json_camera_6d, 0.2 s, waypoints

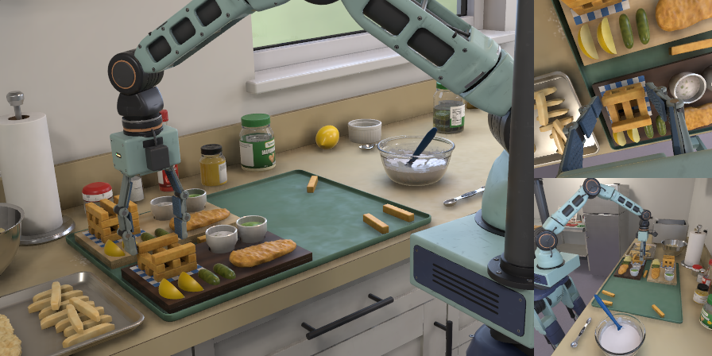R -188 96 1224, 6 94 32, 81 -24 54, 83. Base. Camera 541, -6 -95 -32
{"arm": {"position": [-0.188, 0.096, 1.224], "rotation": [-0.587, -0.229, 0.776, 0.807, -0.236, 0.541], "gripper": 0.083}, "base": [0.000, 0.000, 0.000]}

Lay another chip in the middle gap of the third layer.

{"arm": {"position": [-0.187, 0.095, 1.225], "rotation": [-0.587, -0.226, 0.777, 0.807, -0.230, 0.543], "gripper": 0.087}, "base": [0.000, 0.000, 0.000]}
